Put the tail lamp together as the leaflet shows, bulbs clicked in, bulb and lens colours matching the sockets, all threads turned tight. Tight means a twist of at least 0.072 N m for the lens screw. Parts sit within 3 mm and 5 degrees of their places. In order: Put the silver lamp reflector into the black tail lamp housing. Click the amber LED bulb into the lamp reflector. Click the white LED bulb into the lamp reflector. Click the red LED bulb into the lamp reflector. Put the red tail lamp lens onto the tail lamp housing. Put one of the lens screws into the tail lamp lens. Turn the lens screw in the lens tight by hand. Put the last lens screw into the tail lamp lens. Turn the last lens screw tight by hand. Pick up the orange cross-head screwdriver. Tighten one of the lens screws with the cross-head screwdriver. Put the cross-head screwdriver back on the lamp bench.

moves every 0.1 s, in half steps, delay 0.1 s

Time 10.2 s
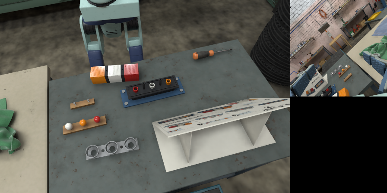C559 R388588411508518402410544501138e438509466

hold
R507506487501496501500
R519514471506490506493
R532524450510482507500
R545532432515476510488
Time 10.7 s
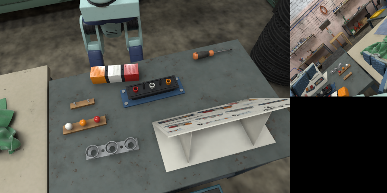C559 R391590406513521403409542497136e439509465

R551536420515472513500
R554538418517470514495
R554540418518470513500
R555540416518470513494
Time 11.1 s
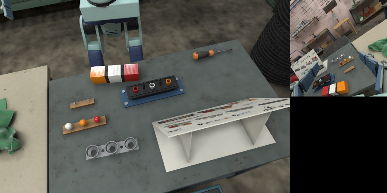C559 R403599389531535412408534481121e439509462

R554540418517470514500
R554542418517470514494
R554542418517470514500
R553542419517470514495
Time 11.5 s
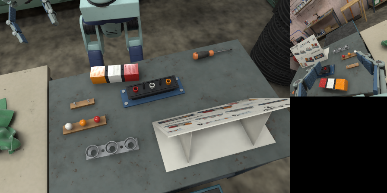C559 R415608371546549426412529463110e434510457

R554546418517470514500e444518468
R553548419515472516495e440522458
R550546419510472519500e446526447
R551548418505472520495
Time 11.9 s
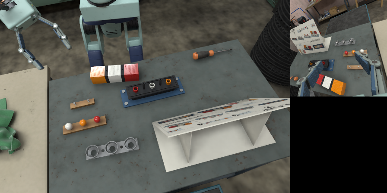C559 R427618353556562445419524446101e421514449

R550550419504474521500
R550550419502472523495
R550552419502472523500
R548554420502474520495
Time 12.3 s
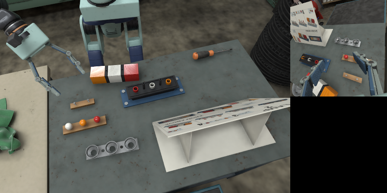C559 R439629335556572460431514429091e413522433

R548554420501474521500
R547554422502472523495
R548554423502472523500
R548556420501472521495
